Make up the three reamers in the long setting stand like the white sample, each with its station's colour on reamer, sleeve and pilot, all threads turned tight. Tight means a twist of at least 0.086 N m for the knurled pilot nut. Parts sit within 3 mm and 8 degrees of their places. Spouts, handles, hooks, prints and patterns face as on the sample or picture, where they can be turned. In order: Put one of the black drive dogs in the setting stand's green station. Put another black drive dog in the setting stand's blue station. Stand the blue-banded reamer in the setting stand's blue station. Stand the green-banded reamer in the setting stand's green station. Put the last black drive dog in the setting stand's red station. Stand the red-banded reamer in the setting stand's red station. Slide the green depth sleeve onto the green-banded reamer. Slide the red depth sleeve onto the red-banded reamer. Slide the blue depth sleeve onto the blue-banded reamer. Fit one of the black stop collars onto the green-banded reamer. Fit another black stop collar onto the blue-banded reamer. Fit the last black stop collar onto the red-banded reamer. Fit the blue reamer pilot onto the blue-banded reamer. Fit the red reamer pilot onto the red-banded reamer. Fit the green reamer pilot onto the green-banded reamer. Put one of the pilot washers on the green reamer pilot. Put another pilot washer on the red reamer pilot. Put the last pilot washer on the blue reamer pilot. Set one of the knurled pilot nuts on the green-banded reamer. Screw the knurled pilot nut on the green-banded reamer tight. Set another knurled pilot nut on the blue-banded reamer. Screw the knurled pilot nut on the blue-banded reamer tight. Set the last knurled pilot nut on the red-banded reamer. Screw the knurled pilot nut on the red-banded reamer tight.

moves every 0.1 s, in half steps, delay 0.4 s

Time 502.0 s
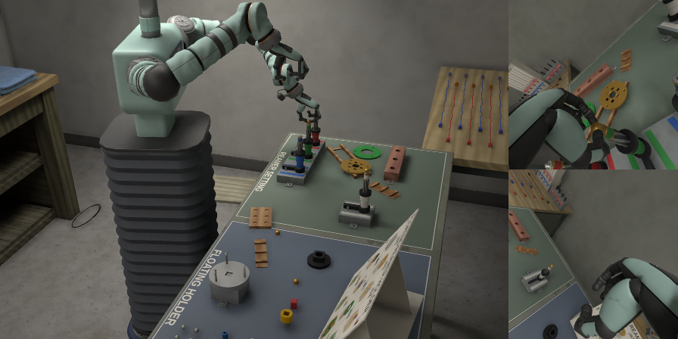C529 R519639619500600500600500492014t514521591i514558592m505536562e438623583 L541720728500600500402500518003t515473590i516451591m505464559e493656800

L501498502500586500500
L501498502500584500500m500500498
L498498501498556499500
L496498501496522499500
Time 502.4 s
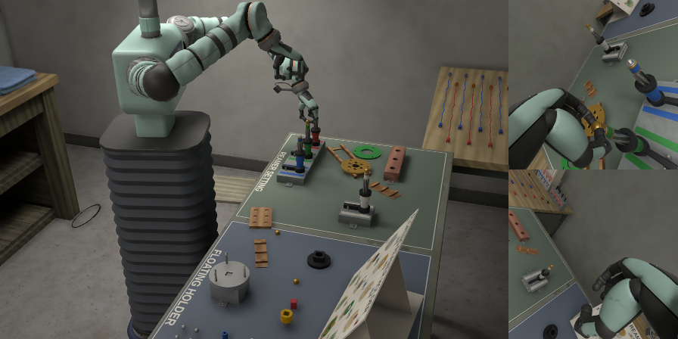C529 R519638619500600500600500492014t514521591i514558592m505536562e438623584 L540720729500600501441499581003t518473590i515451592m505464556e490651806

Lt498487493m500499499
hold
Lt498486492i504516489m500499499
hold
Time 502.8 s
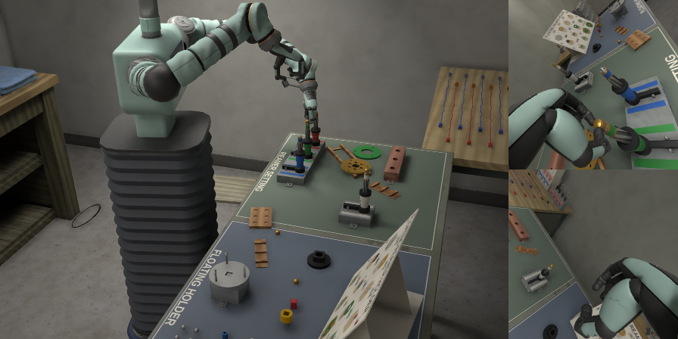C529 R519639619500600500600500492014t514521591i514558592m505536562e438623583 L541720728500600500478500597002t518472590i515451592m505464554e491657804

Lt499489494i503513492
Lt499495498i501505497
Lt500501500i500499500
hold
Lt500503500i500498500
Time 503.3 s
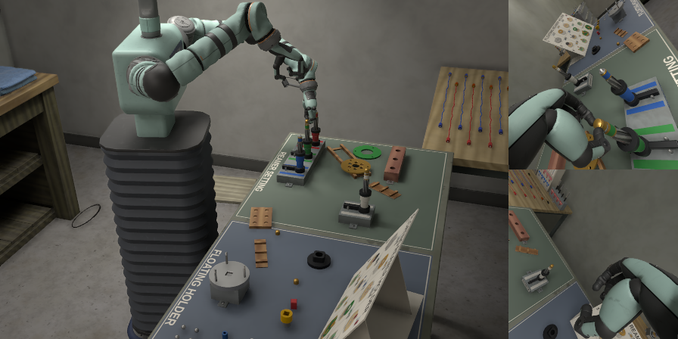C529 R519639619500600500600500492014t514521591i514558592m505536562e438623584 L541720729500600499478501597002t517472590i515451592m505463553e491657804

Lt500503500i500497500
Lt500506500i499493500m500500501
Lt498508501i499491500m500501505
Lm500500505
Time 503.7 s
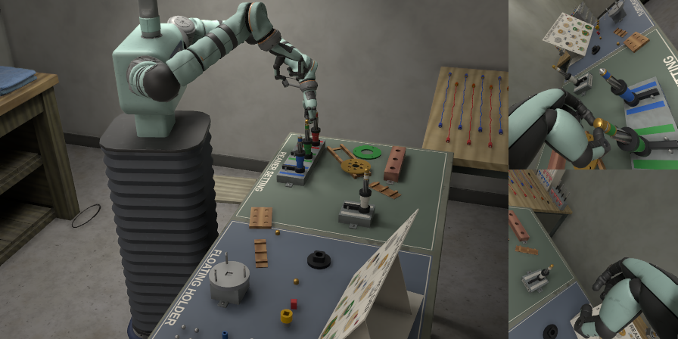C529 R519639619500600500600500492014t514521591i514558592m505536562e438623583 L541720729500600499478501598004t517472590i515450592m505463553e491657804

Lt497503501m500500505
L498498501500496500500t498501500m500500505
L499498502502468499500
L499498502502436501500m500500503
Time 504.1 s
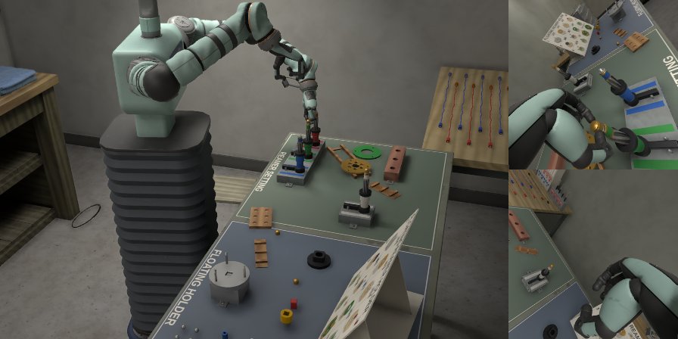C529 R519639619500600500600500492014t514521591i514558592m505536562e438623583 L541720729500600500478501598012t517478590i514444592m505463554e491657804

L494498502500422500500
L494496500500420500500m500500501e499498502
L496496499498418501500
L501496502499408498500
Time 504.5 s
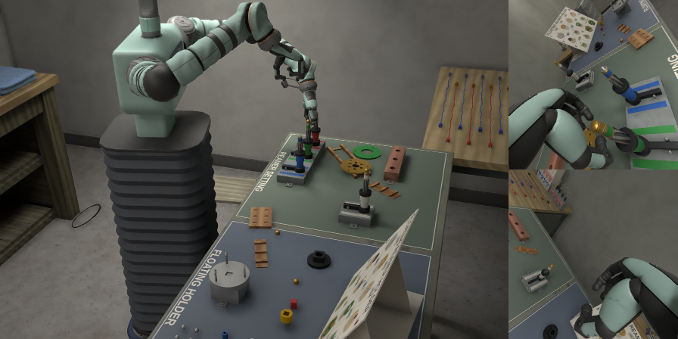C529 R519639619500600500600500492014t514521591i514558592m505536562e438623583 L541720729500600501462499592017t514481591i514440592m505463561e491652805

L501498502499400498500
L502496501499424498500
hold
L498496501502492499500
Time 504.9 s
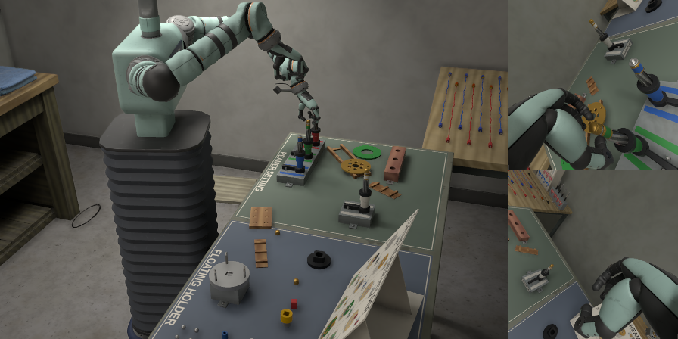C529 R519638619500600500600500492014t514521591i514558592m505536562e438623583 L540720729499600500415499553017t514481590i514440592m505463562e491653804

Lt500499500i500502500
Lt500498500i500502499
L497498503t500499500i500501500
Lt500495500i500505500
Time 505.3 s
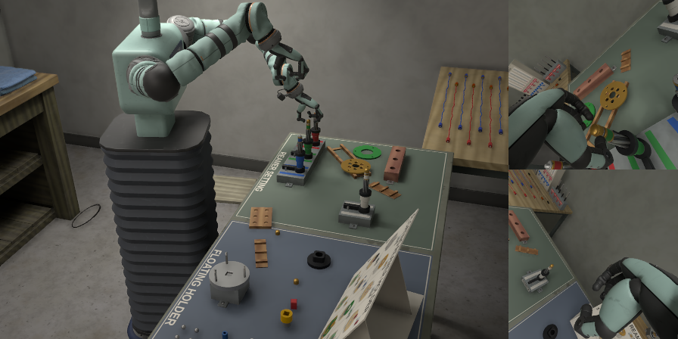C529 R519639619500600500600500492014t514521591i514558592m505536562e438623583 L541720728500600500401500513017t514481590i514440592m505463562e493655800

hold
Li501505500
Li501505500
Lt501498500i501505500
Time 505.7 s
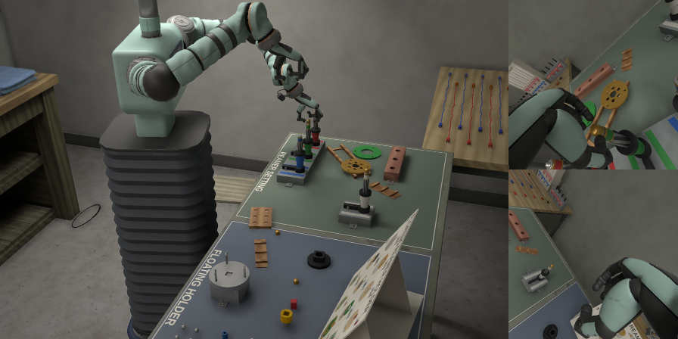C529 R519639619500600500600500492014t514521591i514558592m505536562e438623583 L541720729500600500401500513015t514480590i514442592m505463562e493655800

Lt500498500i500505500
Lt500497500i500505500
Lt500500499i500502499
Lt501494496i502507495m500500499
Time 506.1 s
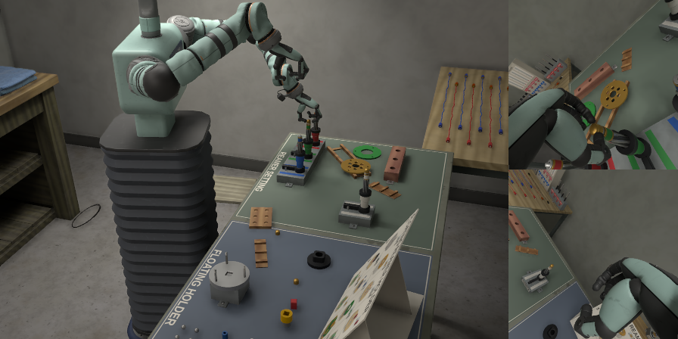C529 R519639619500600500600500492014t514521591i514558592m505536562e438623583 L541720728500600500401500513008t514476591i515447592m505463562e493655800

Lt502487493i503512491m500500497
Lt502484492i503514491
L499496502498502501500m500500497
L497498503498534501500t502483492i503515491m500500497
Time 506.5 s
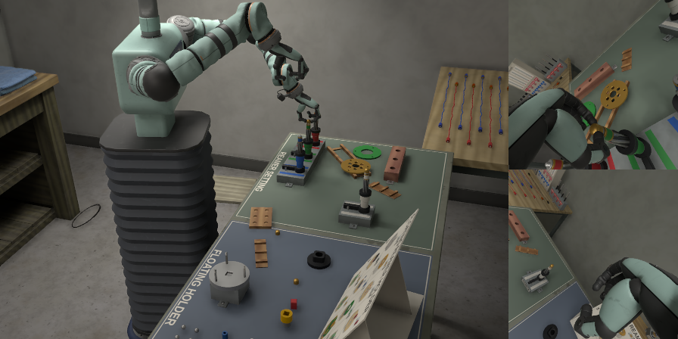C529 R519639619500600500600500492014t514521591i514558592m505536562e438623583 L541720728500600500401500513005t515475590i515452592m505463562e493655800

L497498503500578500500t502486493i503513492
L497498503500596500500t501487494i503513493m500500497
L497500505498592501500t499486492i503514491e497462513
L499500504498584501500t498484491i503516489m500500498
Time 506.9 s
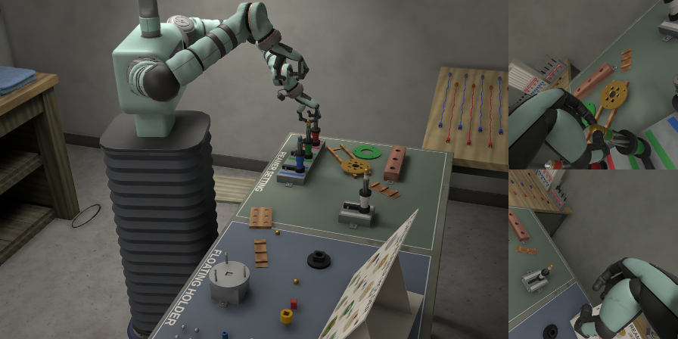C529 R519639619500600500600500492014t514521591i514558592m505536562e438623583 L541720728500600500403500523004t515474590i515452591m505463558e492655802

L502498501499580498500i504516489m500500498e499510498
L501498502499582498500m500500498
L498498501498566501500
L496498501496532501500
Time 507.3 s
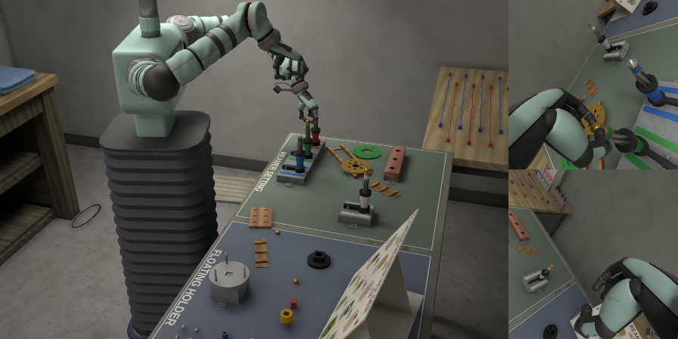C529 R519639619500600500600500492014t514521591i514558592m505536562e438623584 L540720729499600501438499579003t519473590i515451592m506463555e491649805

Lm500499499
Lt495487492i503515490
L499498502t495485492i504516489
hold
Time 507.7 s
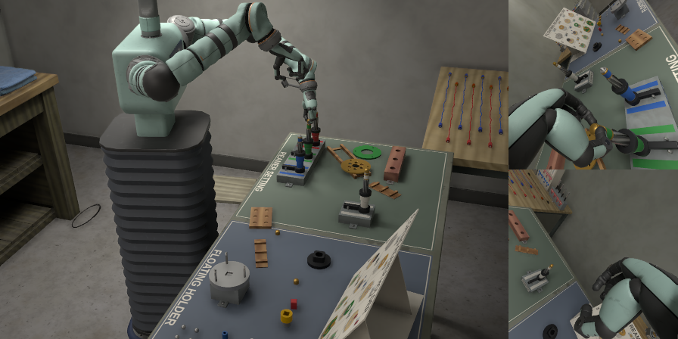C529 R519639619500600500600500492014t514521591i514558592m505536562e438623583 L541720728500600500478500598003t520473590i515452592m506463554e491656804

Lt495485491
Lt497489494i503513492
Lt499496498i501505497
Lt500501500i500499500
Lt500502500
Lt500503500i500497500
Lt500503500i499497500
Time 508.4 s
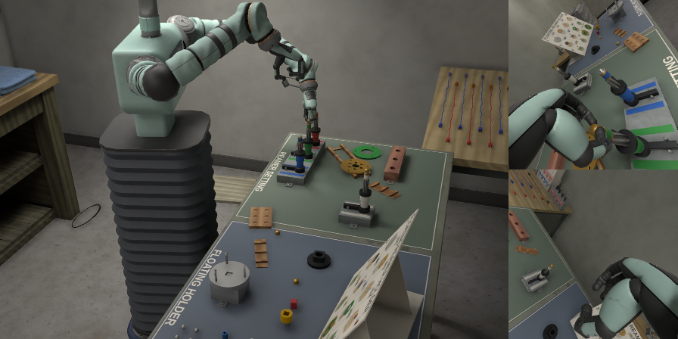C529 R519639619500600500600500492014t514521591i514558592m505536562e438623583 L541720728500600500478500597003t519473590i515452592m506462553e491656804

Lt499506500i499493500m500500501
Lt497508501i499491500m500501505
Lt496505500m500502506
Lt496502500m500501506
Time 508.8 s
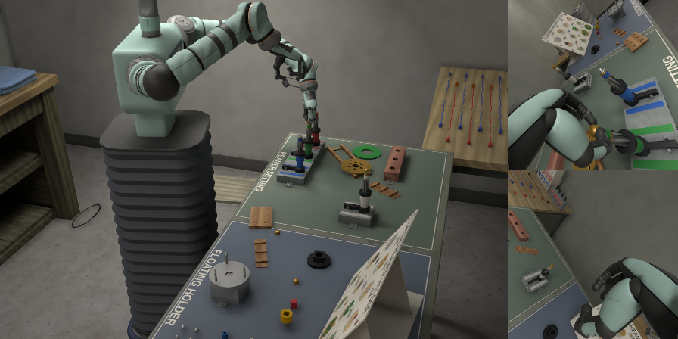C529 R519639619500600500600500492014t514521591i514558592m505536562e438623583 L541720729500600500478500598006t519475590i515450592m506462553e491656804

L499496502500494500500m500500505
L499498502502466499500
L499498502502436499500t499500500
L494496502500424500500m500500501
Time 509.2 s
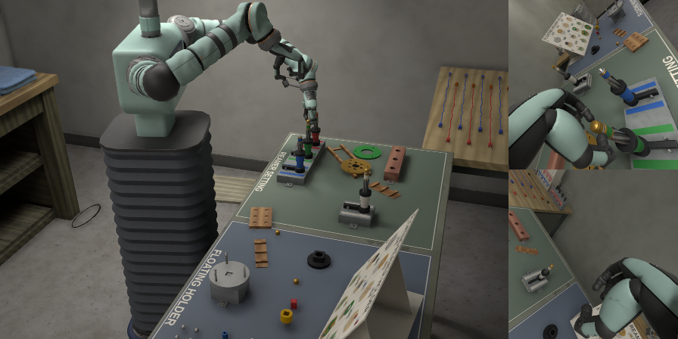C529 R519639619500600500600500492014t514521591i514558592m505536562e438623583 L541720729500600500478500598016t516481591i514441592m506464558e491656804

L494496500498422501500e501492502
L496496499500420500500
L500498500499412498500
L502494499499402498500
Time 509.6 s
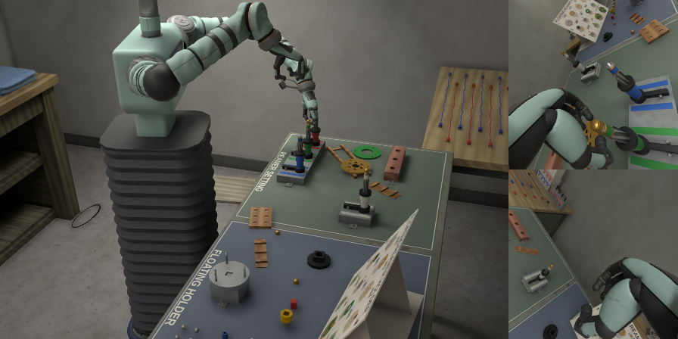C529 R519639619500600500600500492014t514521591i514558592m505536562e438623583 L541720729500600501448499585016t514481590i514440592m506463562e491648805

L500496500499422498500
L500496500499462498500
hold
L497496503i500501499
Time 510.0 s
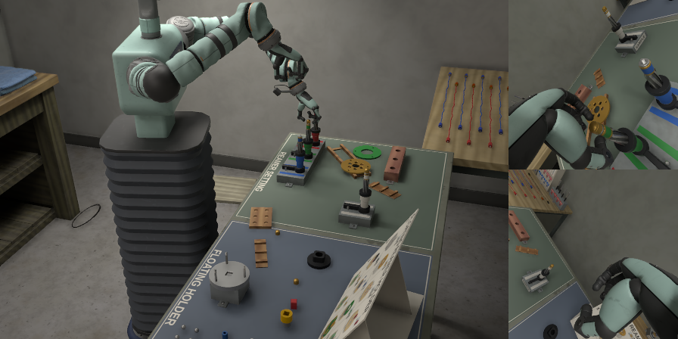C529 R519638619500600500600500492014t514521591i514558592m505536562e438624584 L540720729499600500412499547016t514481590i514440592m506464562e492651804

Lt500499500i500502499
Lt500496499i500505498m500500499
L499498502t500495500i500504500m500500501
Li500504501
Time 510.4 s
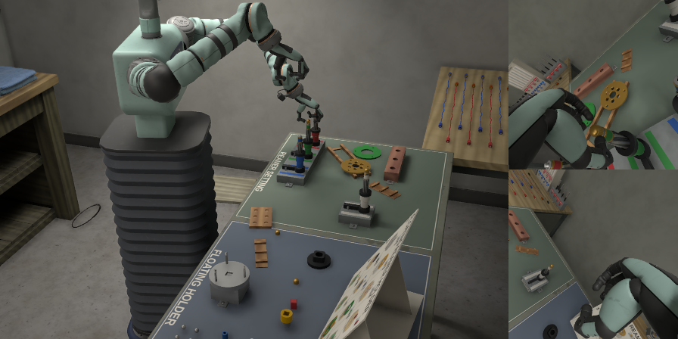C529 R519639619500600500600500492014t514521591i514558592m505536562e438624584 L541720728500600500401500513016t514481590i514440592m506464562e493653800

Li500504501m500500501
Lt500498500i500504500
Li501505500
Lt501497500i501505500
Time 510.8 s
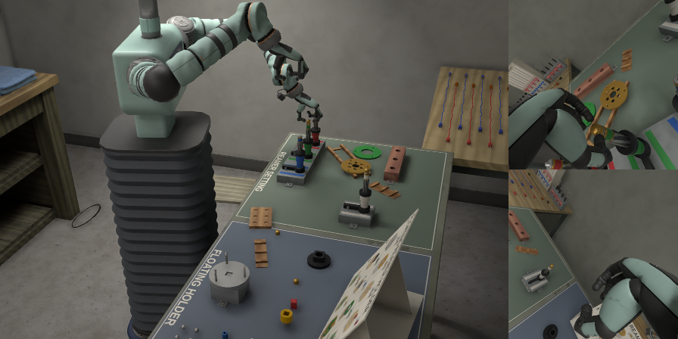C529 R519639619500600500600500492014t514521591i514558592m505536562e438624584 L541720729500600500401500513011t514477590i515445591m506464562e493653800

Li501505500
Lt500501500i500501500
Lt500494497i501506496m500500498
Lt501488494i502511493m500500497
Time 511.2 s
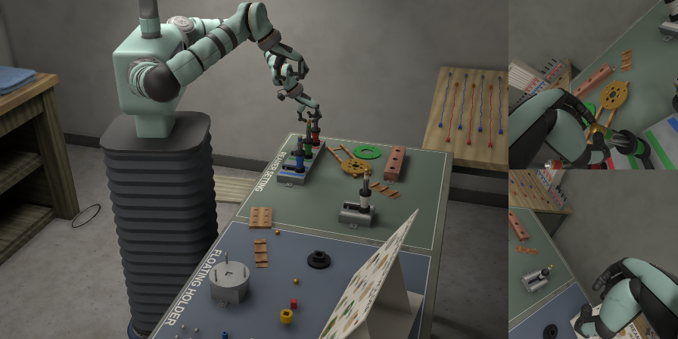C529 R519639619500600500600500492014t514521591i514558592m505536562e438624584 L541720728500600500401500513006t514475590i515449592m506464563e493653800

L499498502500510500500t502484491i503514490
L497498503500550500500t502485492i503514491m500500497
L497498503500588500500t502483492i503515491m500500497
L497498503500594500500e490476523
L497500503498586501500t499484491m500500497
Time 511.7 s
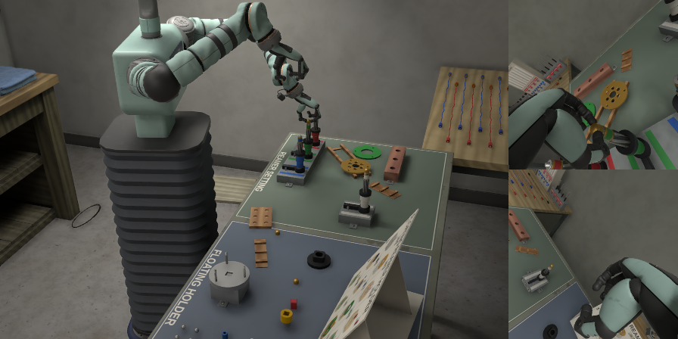C529 R519639619500600500600500492014t514521591i514558592m505536562e438624584 L541720728500600500401500514004t515474590i516452591m506464560e493653800

L501500502498582501500i504516490
L502500501499578498500e499530498
L500498500499578498500m500500498
L494498502498556501500
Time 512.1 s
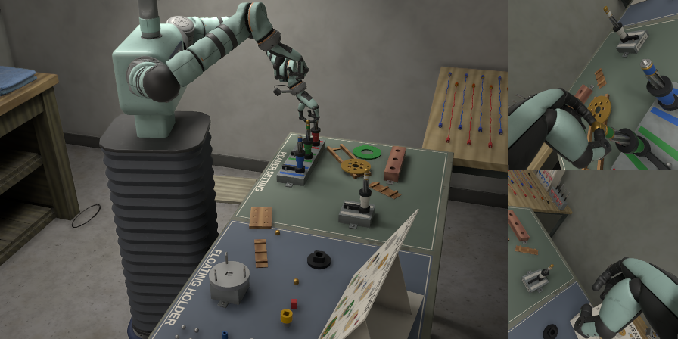C529 R519638619500600500600500492014t514521591i514558592m505536562e438623583 L540720729499600501425499567003t519473591i515451592m506464557e491649805

L494498502496526501500t493485491i504516489m500499498
hold
hold
Lt494486492i504516490m500499499
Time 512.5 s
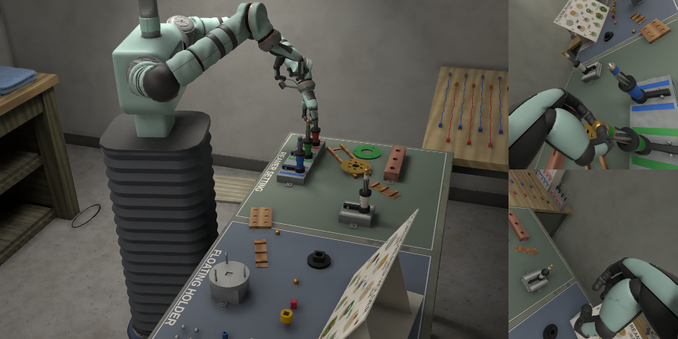C529 R519639619500600500600500492014t514521591i514558592m505536562e438623583 L541720729501600501467499595002t522472590i515451592m506464555e491654805

Lt497494497i502508496m500500499
Lt500501500i500499500m500501500
Lm500501501
Lt499502500i499498500
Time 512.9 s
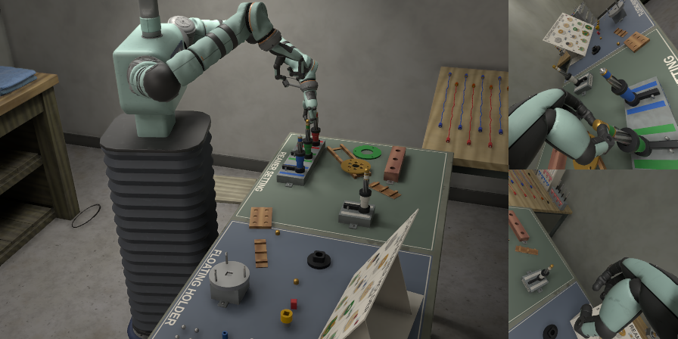C529 R519639619500600500600500492014t514521591i514558592m505536562e438623583 L541720729500600499478501598002t523472590i515451592m506463553e491656804

Lt500503500i500498500
Lt500505500i500496500
Lt496509501i499490499m500500504
Lt493508501m500500505
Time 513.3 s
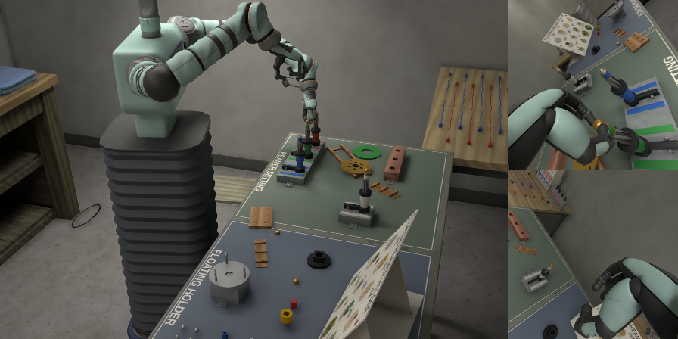C529 R519639619500600500600500492014t514521591i514558592m505536562e438623583 L541720729500600499478501598004t524473590i515450593m506463553e491656804

Lt492505501m500500505
Lt494502500m500500505
Lt496500499
hold
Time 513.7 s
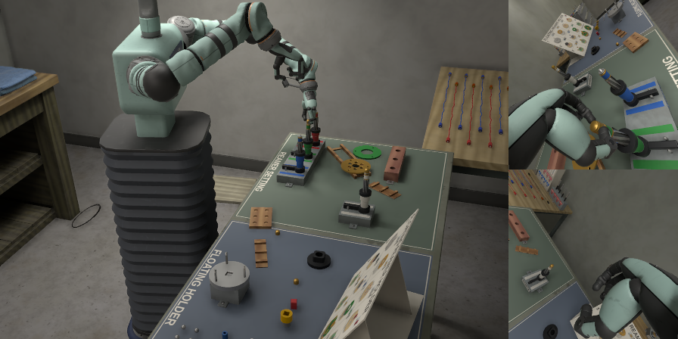C529 R519639619500600500600500492014t514521591i514558592m505536562e438623584 L541720729500600499478501598011t523477591i515445592m506463554e491656804

L499486502m500500501
L499470502
L496452501
L496438501
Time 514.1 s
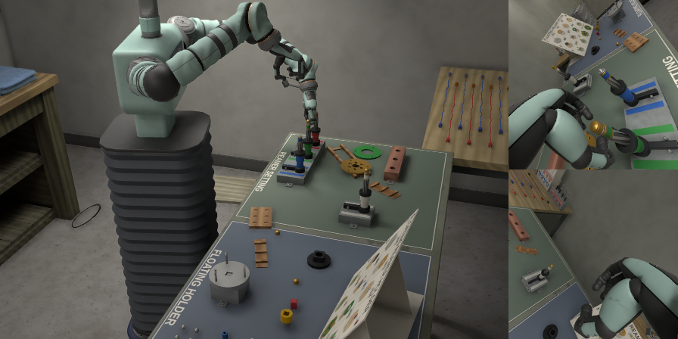C529 R519639619500600500600500492014t514521591i514558592m505536562e438623584 L541720729500600499478501598018t515482591i514439592m506463561e491656804

L499432502
L498432501
L498450501
hold
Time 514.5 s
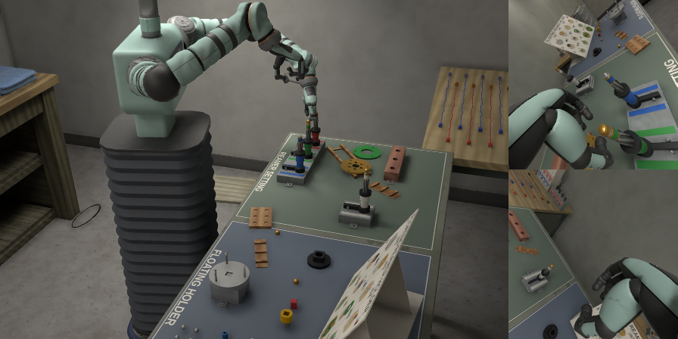C529 R519639619500600500600500492014t514521591i514558592m505536562e438623583 L541713729500600500478501598018t514482590i514439592m506463562e491651806

hold
hold
hold
Lt500501502i500499503m499500502
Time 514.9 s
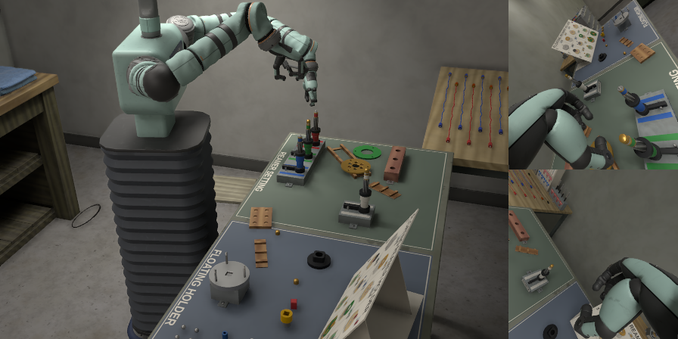C529 R519639619500600500600500492014t514521591i514558592m505536562e438623584 L541701729500600500478501598018t514482590i514439592m506463562e490646806

Lt500506509i500492510m499498514
Lt501517513i501481513m498486532
Lt500524511i504476509m500460540
Lt499522505m501451529
Li505493500m502464512
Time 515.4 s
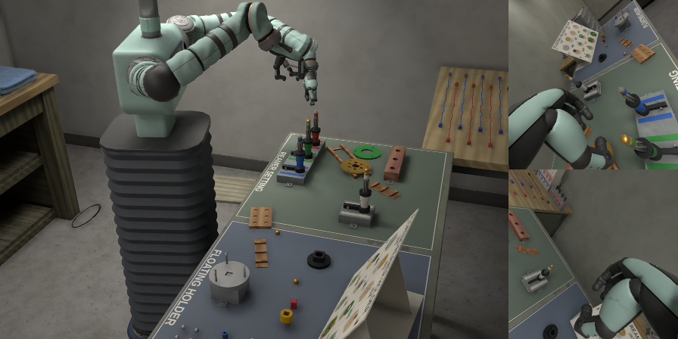C529 R519639619500600500600500492014t514521591i514558592m505536562e438623584 L541701729500600500478500598021t514483593i514437596m505464565e490646806

Lt499506499i504497499m501478501
hold
hold
Li500499500
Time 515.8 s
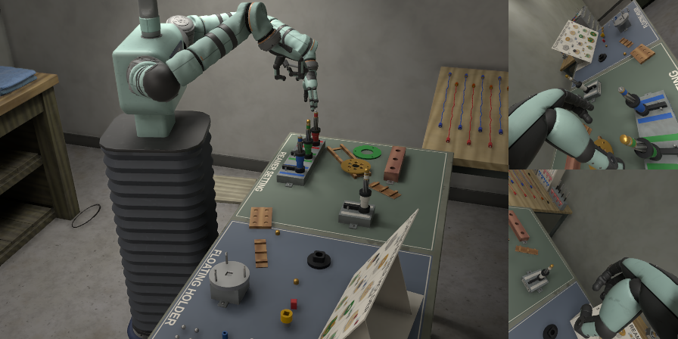C529 R519639619500600500600500492014t514521591i514558592m505536562e438623584 L541701729500600500478500598079t514508604i518413605m505420606e490646806

B501498496
B503495488
B505490476
B507484465
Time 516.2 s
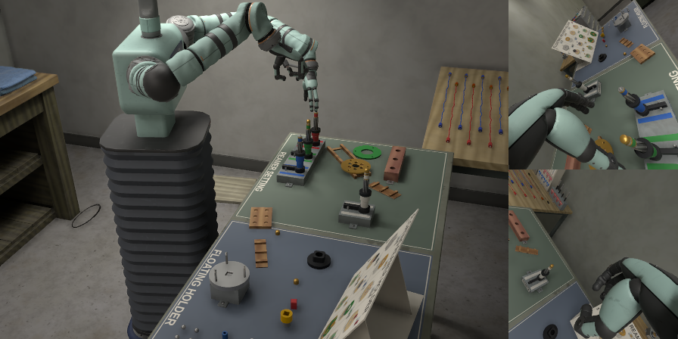C529 R519639619500600500600500492014t514521591i514558592m505536562e438623584 L541701729500600500478500598081t513510603i520411604m505410605e490646806

B509479455
L497496490 B511476446
L496496493502500499500 B513472438
B514469431
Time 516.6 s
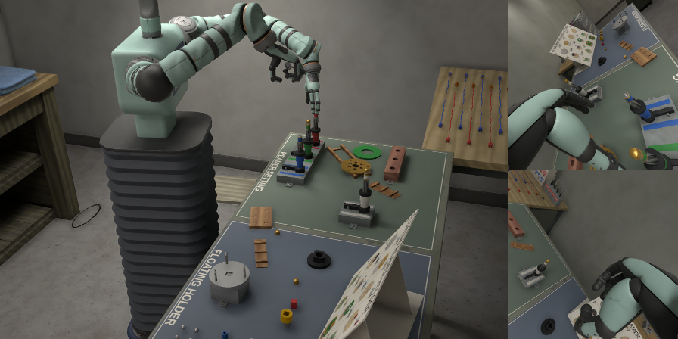C529 R515638612500600500599500487014t514521591i514558592m505536562e434623580 L543701720500600499483501599081t513510603i520411604m505410605e495646801

B514467427
B514466424
B515465423
B515465423
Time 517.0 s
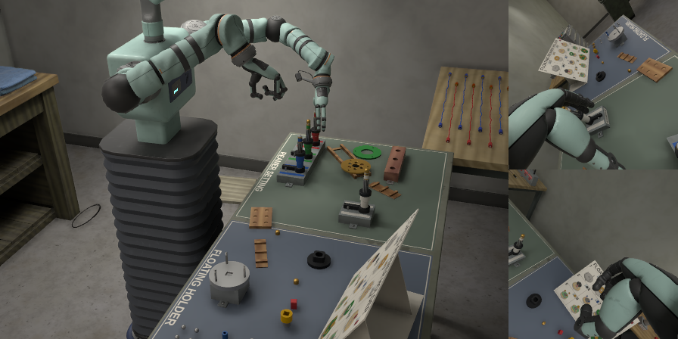C529 R498639578500600500594500467014t514521591i514558592m505536562e410623564 L546702679500600500503500600081t513510603i520411604m505410605e516646767

B514466425
B514469430
B513471436
L500496508 B511474443
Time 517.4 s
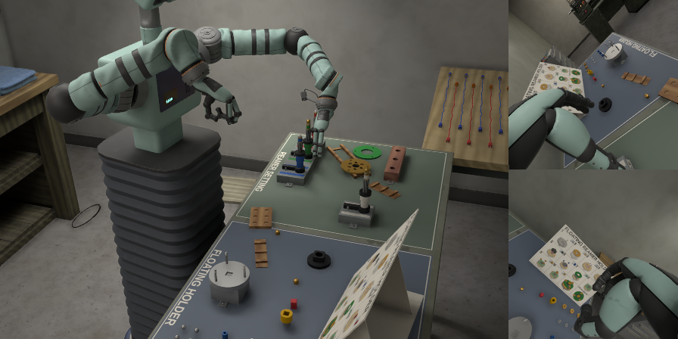C529 R468638546500600500584500446014t514521591i514558592m505536562e379623553 L539701633500600500527500596081t513510603i520411604m505410605e531646725

B509478451
B508483460
B506488471
B504492483
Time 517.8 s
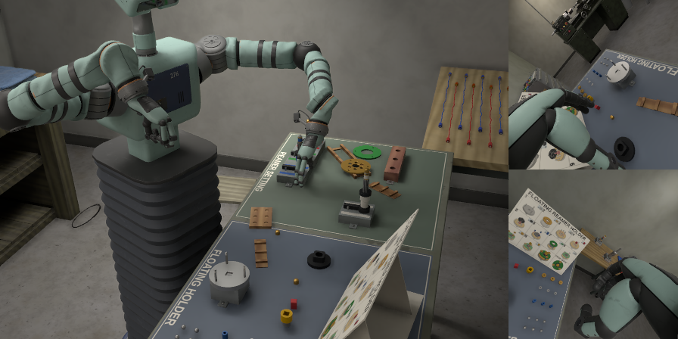C529 R438639524500600500572500430014t514521591i514558592m505536562e353623549 L524701595500600500545500589081t513510603i520411604m505410605e535646688

hold
hold
hold
hold
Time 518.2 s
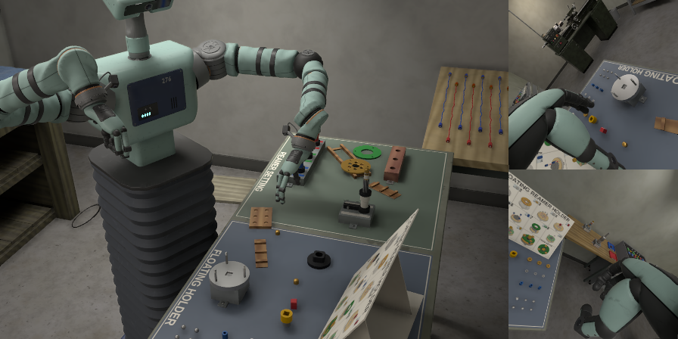C529 R422639517501600500565500424014t514521591i514558592m505536562e340623549 L515701579500600500553500585081t513510603i520411604m505410605e535646670

hold
hold
hold
hold
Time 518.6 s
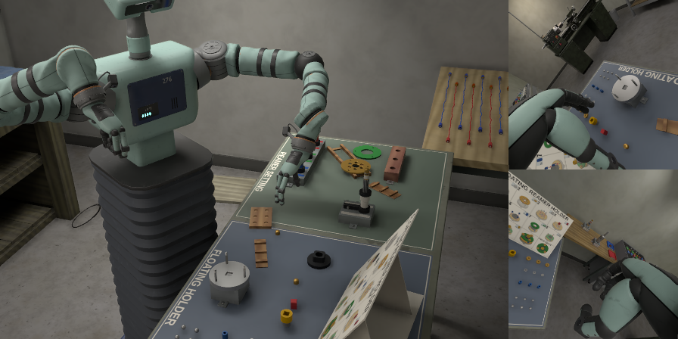C529 R423638517500600500565500424014t514521591i514558592m505536562e340623549 L516701580500600500553500585081t513510603i520411604m505410605e535646670

hold
hold
L500506500500494500500t500497501i500506501m500504500
L501516496500488500500t500492501i500512501m500509500
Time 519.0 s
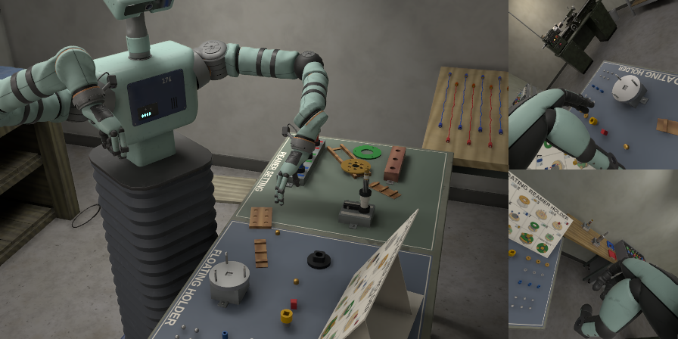C529 R423639517500600500565500424014t514521591i514558592m505536562e340623549 L515701579500600500553500585081t513510603i520411604m505410605e534646670

L503530487500480500500t500489501i500514501m500512500
L503540481500472500500t500488500i500512500m500512500
L505548480500468500500t499489500i500511500m500512500
L505550480498466499500t499489500i500511500m500512500
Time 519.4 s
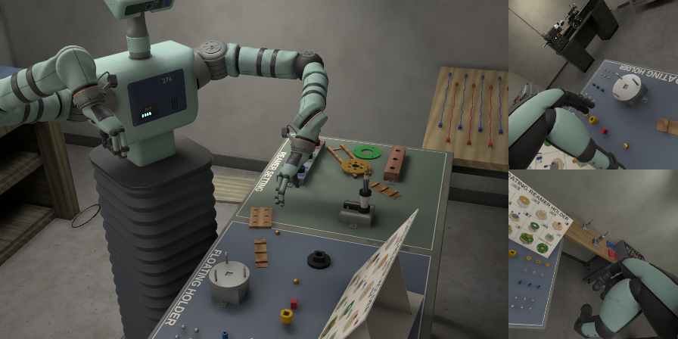C529 R423638517500600500565500424014t514521591i514558592m505536562e340623549 L516703579500600500550500587079t513507604i520417605m505414605e534646669

L505548480498466499500t500487500i500511500m500512500
L503548481500466500500t500488500i500505500m500510500
L503550481500466500500t500496500i500504500m500505500
L505550480499466498500t500497500m500503500
